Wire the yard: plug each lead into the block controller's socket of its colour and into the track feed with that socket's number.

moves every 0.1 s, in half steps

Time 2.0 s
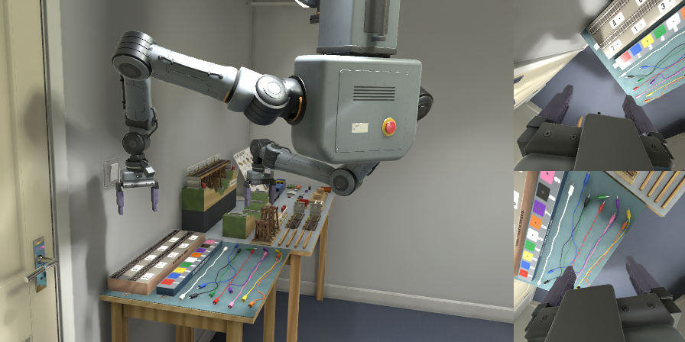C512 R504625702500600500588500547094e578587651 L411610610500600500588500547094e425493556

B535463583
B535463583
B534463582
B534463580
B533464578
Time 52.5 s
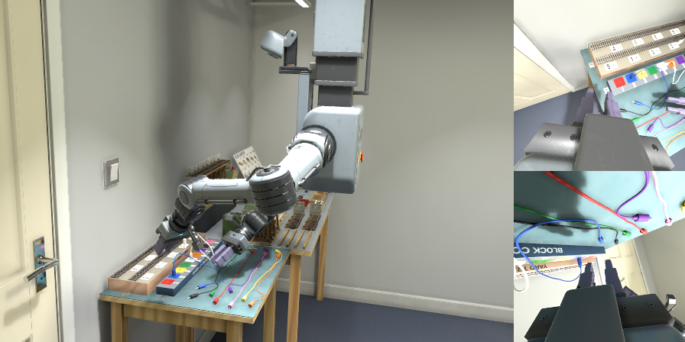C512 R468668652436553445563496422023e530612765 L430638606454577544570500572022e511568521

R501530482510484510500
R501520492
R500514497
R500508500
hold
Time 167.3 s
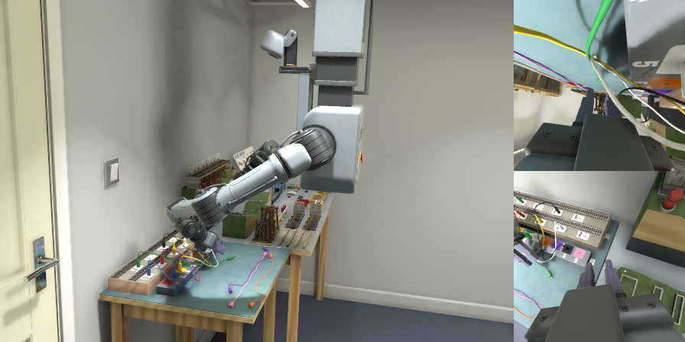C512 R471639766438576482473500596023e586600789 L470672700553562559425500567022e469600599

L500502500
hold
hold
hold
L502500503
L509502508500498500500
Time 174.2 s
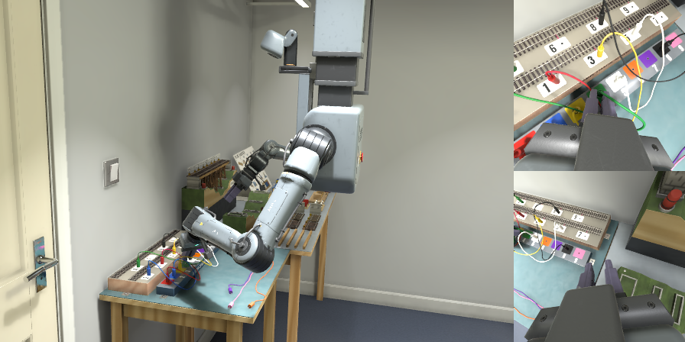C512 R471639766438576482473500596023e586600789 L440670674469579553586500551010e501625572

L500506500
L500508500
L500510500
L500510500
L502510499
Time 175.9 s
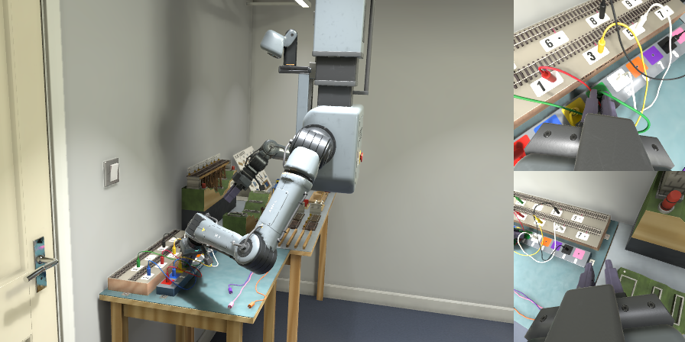C512 R471639766438576482473500596023e586600789 L440675674468578553586501551011e503626571

hold
L507520492494500495500
L503510498496500495500
L502504499498500497500
L500498500499500498500
L498496501
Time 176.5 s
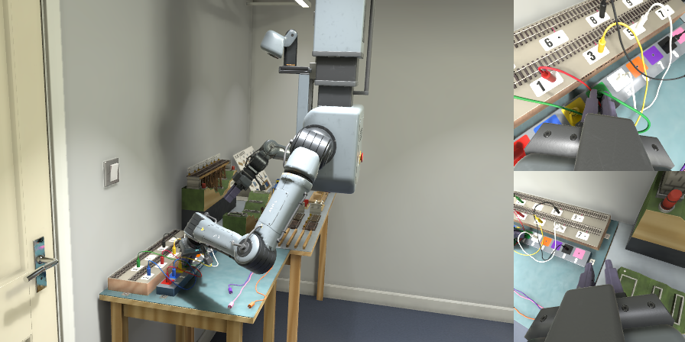C512 R471639766438576482473500596023e586600789 L440675674469579553586500551010e502626572

L498496501500500500500
hold
hold
R498500497503496500500 L500498500501500502512
R496500491504490502500 L500500500
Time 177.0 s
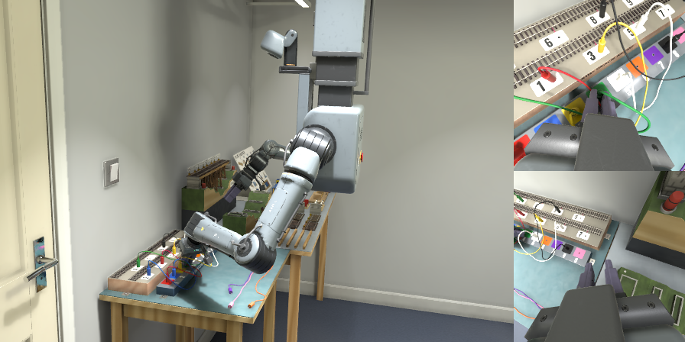C512 R471639765438576482471499596023e586599789 L440675674469579553586500551010e502626572

R492500476512476506500
R489500458520460510500
R483500440528442514500
R482500429534430520500 L500502500
R482498421536424526500
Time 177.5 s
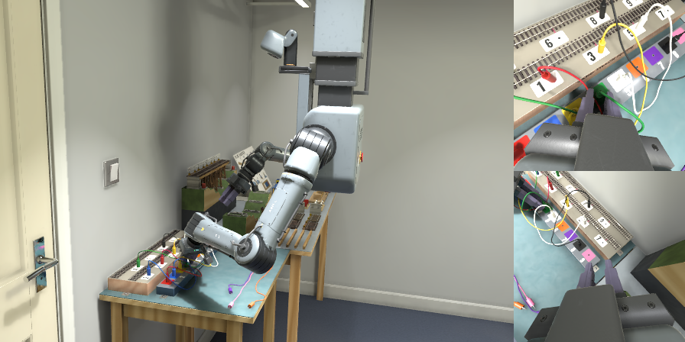C512 R467639751440574469431471567023e581600790 L440675674468579553586500551022e502626572

R482500419535420527500
R480500418534420530500 L502494496
R479498421534422532500 L504486492
R484498417533422535500 L510468480
R487498418533424538500 L516448468
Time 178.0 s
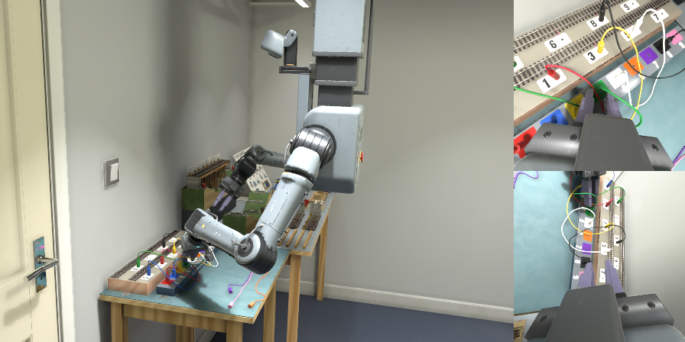C512 R463639728448569450423437492023e568604788 L442670671468579553586500551022e503625569

R491498417528424539500 L519424461
R496500416525424541500 L515406459499498498500
R500498416525424544500 L504400452500496500500
R504498415523426545500e453516477 L492406439500494500500e467452455
R509500414520426547500 L480424413502490499500e473428423
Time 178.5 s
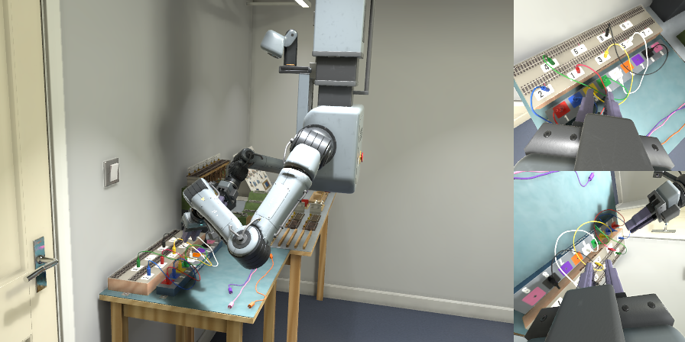C512 R463638704463565433481424437023e554608782 L443645657466578552584500554022e498617559

R513500413517428550500 L469444391502486499500e500424406
R519500411514428549500 L468468379503486500500
R524504411512428551500 L469486376503484500500
R526516411509430553500 L465496374501484502500
R529532411505430554500 L464498377501486502500
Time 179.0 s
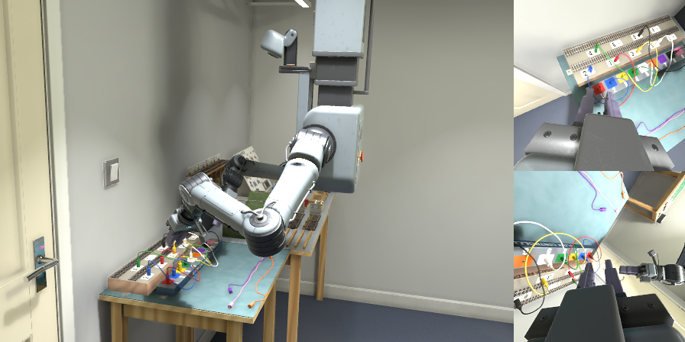C512 R469641680484559421559442444023e542611775 L434639623458577548575500566022e507597534

R529556411503430555500 L471500393501486502500
R529572411500430554500 L476500413501488502500
R530582413497434554500 L485500446501492502500
R530584416495436554500 L491500472
R526576431493446548500 L497500490
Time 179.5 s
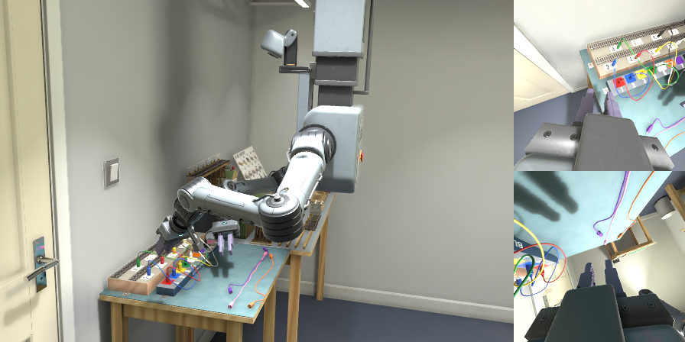C512 R478662656507554416599484498023e531616761 L430639606454577545570500571022e516584523

R520562446493456538500
R512546466495472524500
R505530484498486511500 L500500500
R504520495
R500514500
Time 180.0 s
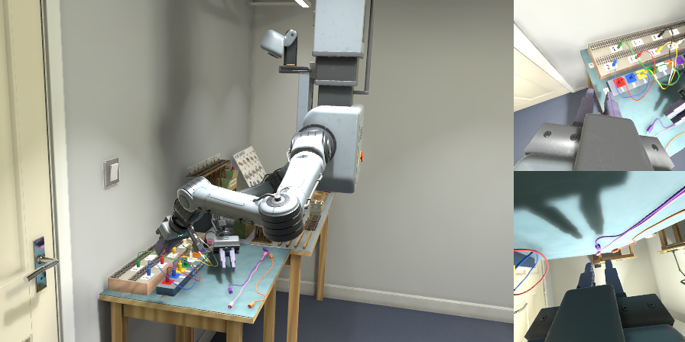C512 R480672649514553416599499517023e526617753 L430639606454576545570500571022e516584523

R500508500
R500502500
hold
R500500500
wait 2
R501500494
R502502486498498501500
R505508469e498512477
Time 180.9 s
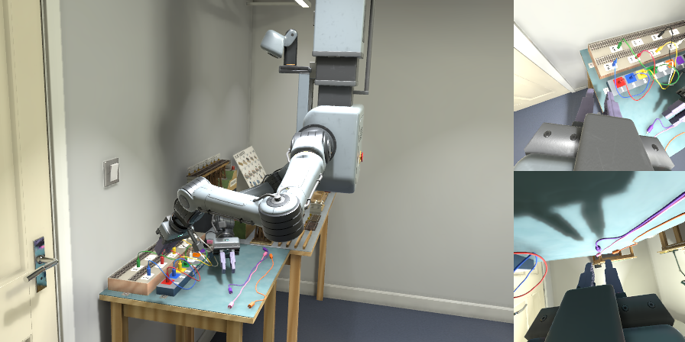C512 R481672648515553416599500517023e526618752 L430639606454576545570500571022e516584523

R507516452501498502500
R510528446501496502500e481504464
R509534448e473494470
R504534465e476490481
R501530482e482490489
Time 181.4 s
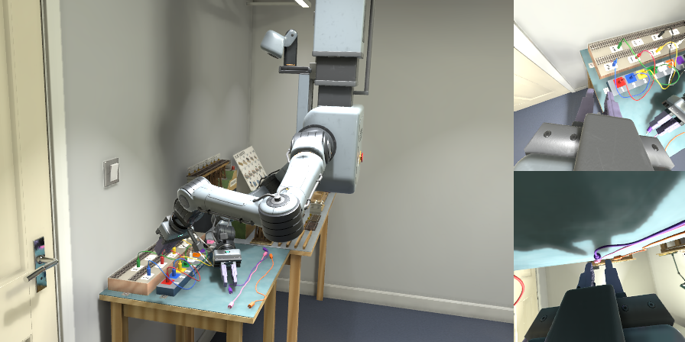C512 R483680635516553417598501519023e521618743 L430639606454577545570500571022e516584523

R501520494500500500500e488492494
R502510499e493494500
hold
hold
hold
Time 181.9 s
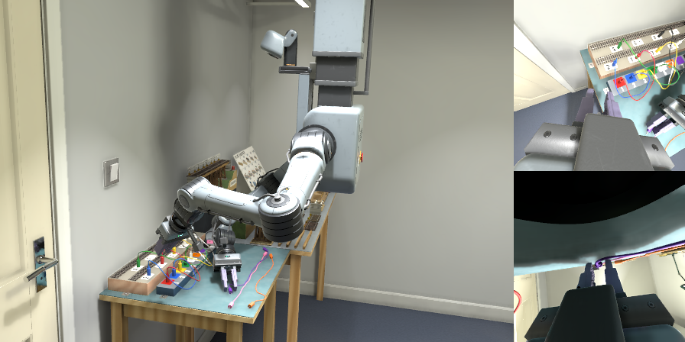C512 R483682634516553417598501519023e519617743 L430639606454576545570500571022e516584523

R501502502500500500478
hold
hold
hold
R496502501
hold
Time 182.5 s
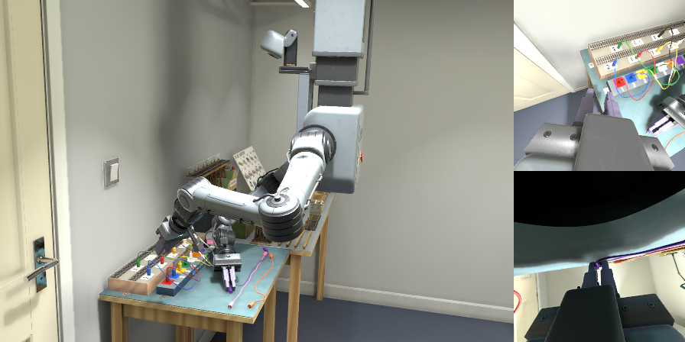C512 R483682634516553417598500519011e519617743 L430639606454576545570500571022e516584523

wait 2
R500498500
R500490500
R500470503
R498450504502504496500
R494428512503514488500
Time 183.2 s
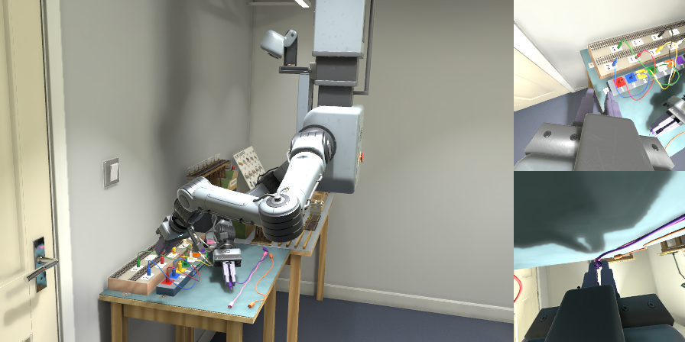C512 R483676635516553417598499518011e519615746 L430639606454576545570500571022e516584523

R489414523506524478500
R486414538510540466500
R478420548511554455500
R477444557511562447500
R475466558509566444500
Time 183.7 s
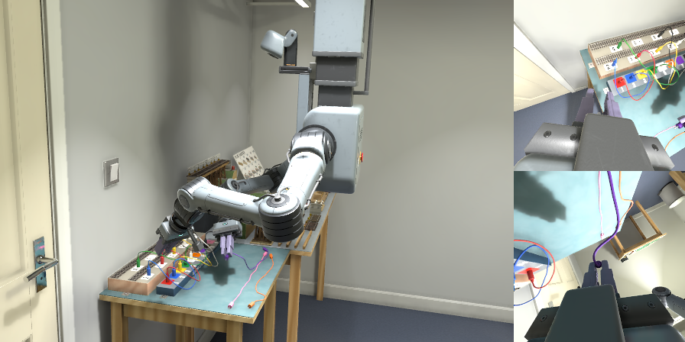C512 R478655646500559419591465476011e525613759 L430639606454576545570500571022e516584523

R474484556506568444500
R474496559503568443500
R472502560500570446500
R475502561498572447500
R477502559495574446500
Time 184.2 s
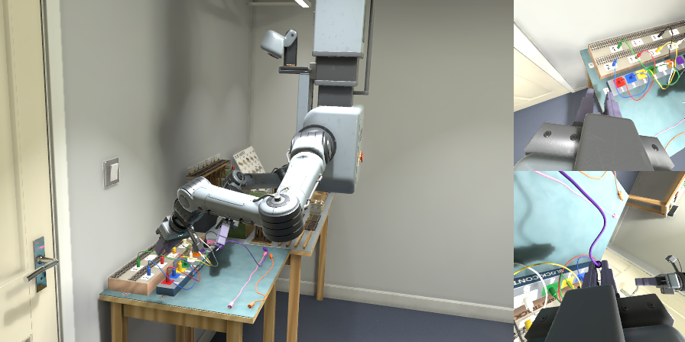C512 R471653662481565427529432432011e535614766 L430639606454576545570500571022e516584523

R475504561494574448500
R475504561492574449500e528508507
R475502561488576449500
R477502559486578451500
R475502561486578453500
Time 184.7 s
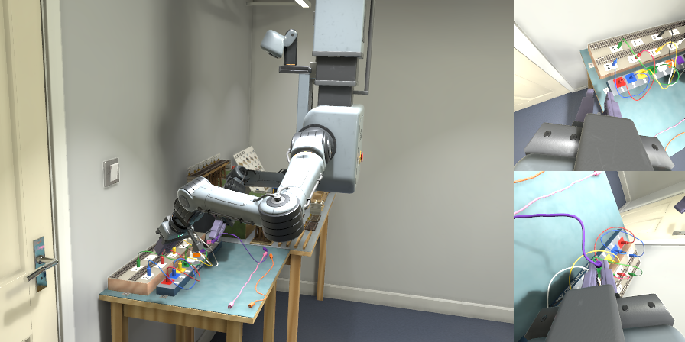C512 R464654679467573440447433448011e542616769 L430639606454576545570500571022e516584523

R476502562482578456500
R476502562481578457500
R478502561480580460500
R478502561479582461500
R479502563477582462500
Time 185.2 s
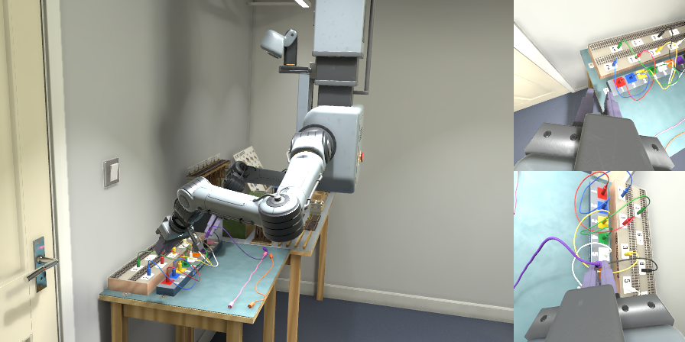C512 R457654696457579456410460517011e545617770 L430639606454576545570500571022e516584523

R478502561477582465500
R478510558476580468500
R480522554477576472500
R486536545481562477500
R489546533485546483500
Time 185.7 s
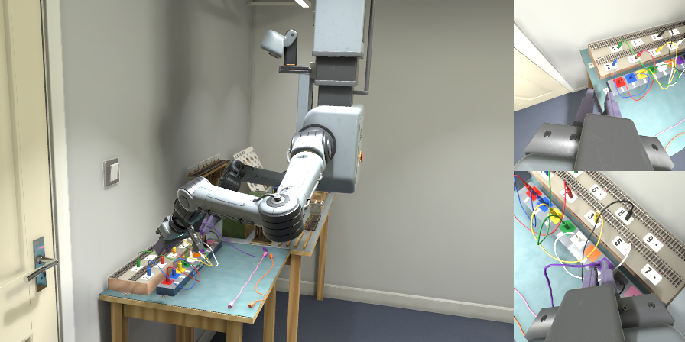C512 R451659712455584470439495579011e545618768 L430639606454576545570500571022e516584523

R493548518492526493500
R498544507496512498500
R500532503
R500520500
R500510500
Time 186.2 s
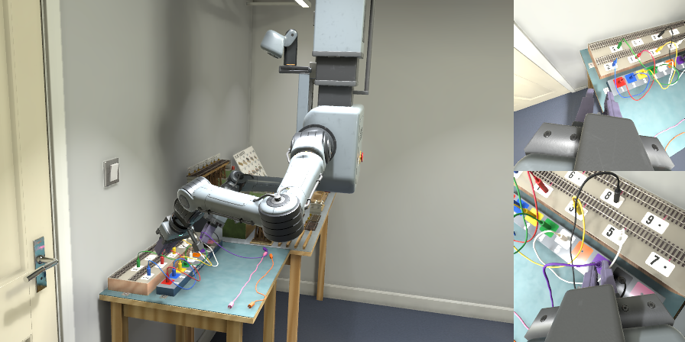C512 R450669714454585473449500586011e549621766 L430639606454576545570500571022e516584523

R500506500
hold
R500502500
hold
hold
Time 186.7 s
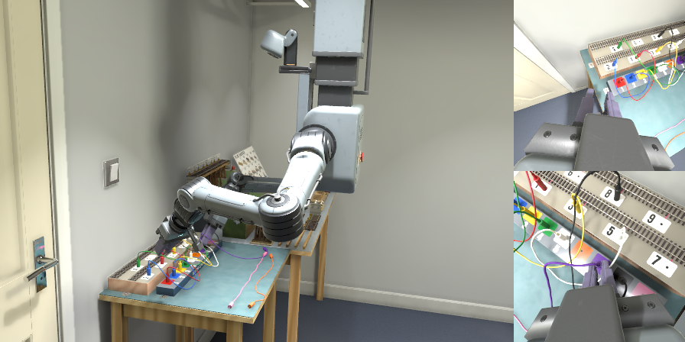C512 R450670714454585473449500586011e549621766 L430639606454576545570500571022e516584523

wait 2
R500502500
R501506502500500497500
R501508502
R500506500
R500508500
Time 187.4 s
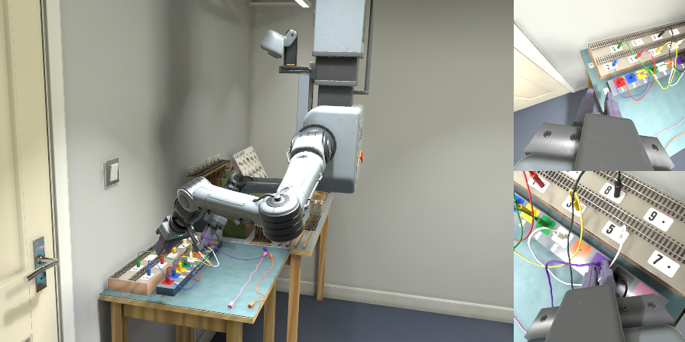C512 R451672714455585473449501586011e549622766 L430639606454576545570500571022e516584523

R500510500
R502508499
R503508500
R503508500
hold
hold
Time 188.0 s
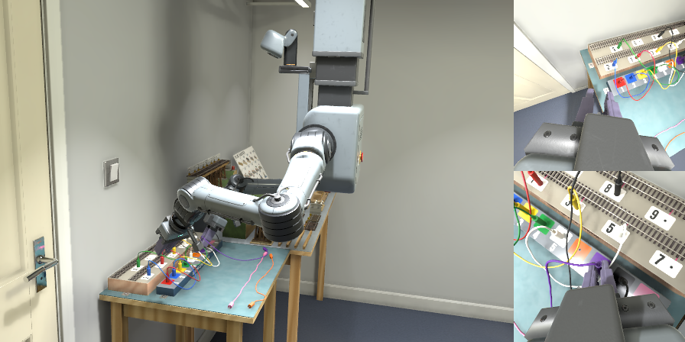C512 R450673714455585473449500586011e550622766 L430639606454576545570500571022e516584523

R506514501502498496500
R507524502
R510528503
R511530502502500496500
R512532503
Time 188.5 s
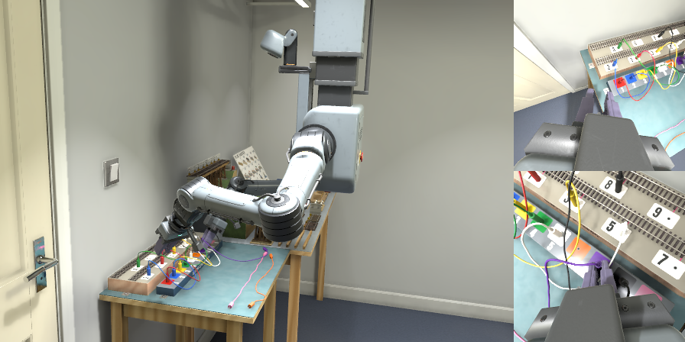C512 R450676714455585472449500586011e551622766 L430638606454576545570500571022e516584523

R514530502
R514528502504500492500
hold
hold
R508518501504500495500
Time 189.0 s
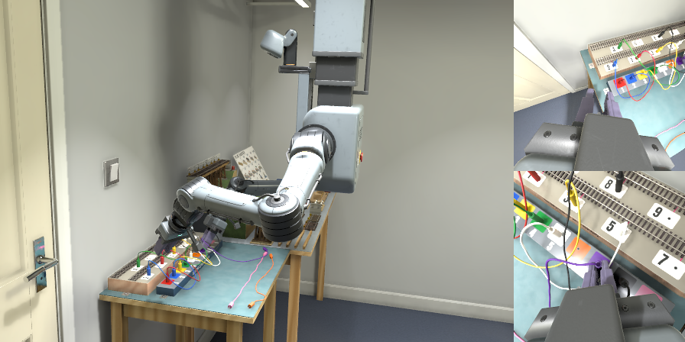C512 R450676714455585472449500586011e551622765 L430639606454576545570500571022e516584523

R506510501502500496500
R501504502500500497500
R500498500
R500496500500502500500
hold
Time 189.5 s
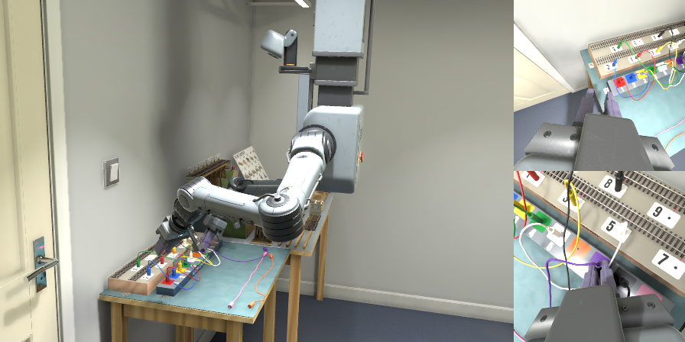C512 R450676714455585473449500586011e550622765 L430639606454576545570500571022e516584523

hold
hold
R498498501500500500512 L504502505498502501500
R498500501 L509502516496508505500
L524500539491522512500
L543500565484536519500
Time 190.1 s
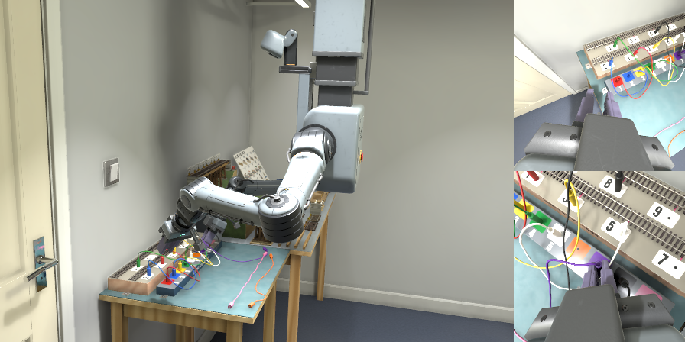C512 R450676714455585473449500586018e550622765 L433639610454576546576506565022e516585524

R500502500 L562500594477550529500
L575500616473562537500
L582500626471566541500
R503500500 L584500627472568543500
R504496502 L585500626472570543500
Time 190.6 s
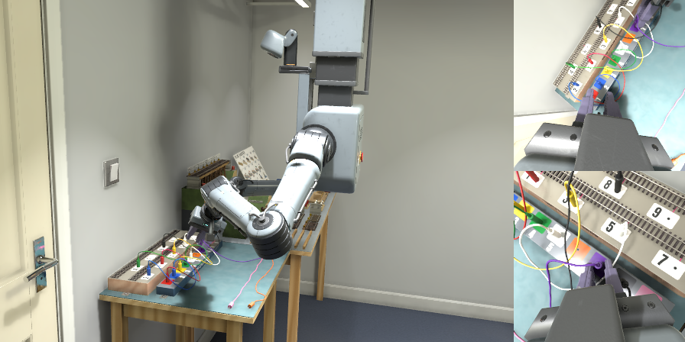C512 R450676714455585473449500586023e550622765 L453639641457573552589546510022e509601535

R508486504 L584498624472568546500
R515464511 L582498618473566547500
R525444517 L580500612474566546500
R529420519498500501500 L579500608474568549500
R528404524496500505500e510464547 L577498602474566549500
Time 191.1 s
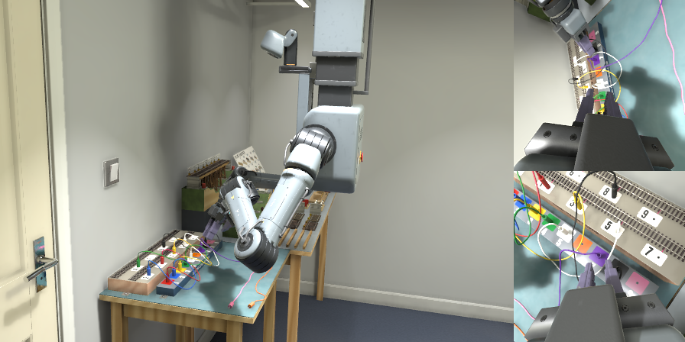C512 R455663718454585473449500586023e552619770 L475638674461570560546571447022e503620560

R523398538492504516500e540454565 L577500598475566551500
R519404553486508525500e575456564 L574504594478564551500
R522428563486510525500e595462552 L567514577482558546500e447482539
R521448576487512522500 L556522563484550542500e446474535
R521462586491514519500 L553530555485548541500e443468544
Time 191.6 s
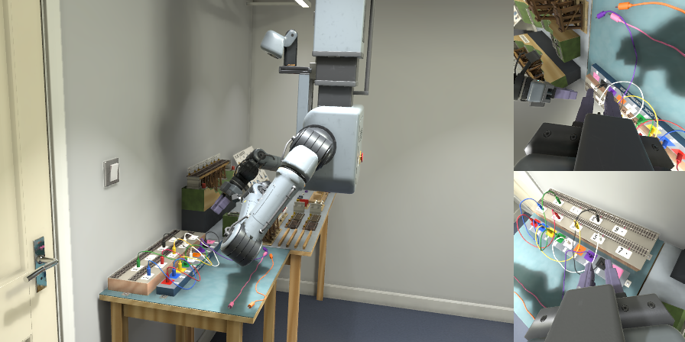C512 R461641733437571469456501590023e571608785 L494641698466567566476562425022e491620576

R524478594495514514500 L552544554485548541500e442468560
R527490597498514507500 L550556555486548542500e450474574
R530498595502516499500 L558568559484552546500e454470596
R532502594506516488500 L565578564484556552500e459466620
R524502574507512482500 L561578562486554552500e476470622
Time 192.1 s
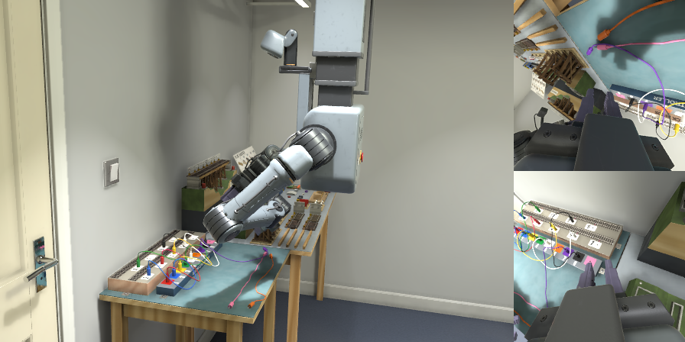C512 R469638759432570478469500595023e588593793 L509657714471564571423528443022e477611600

R516502548504508482500 L555570554487548547500
R509502523503504488500 L542554536490536534500
L527538523494522519500
L514526509496510508500
L506520501
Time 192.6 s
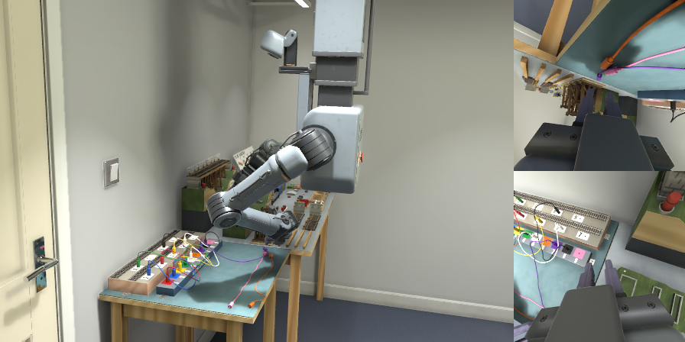C512 R471638766438577483473500596023e586588795 L519671724474562574405500467022e477608619

L502512499
L500506500
hold
L500502500
hold
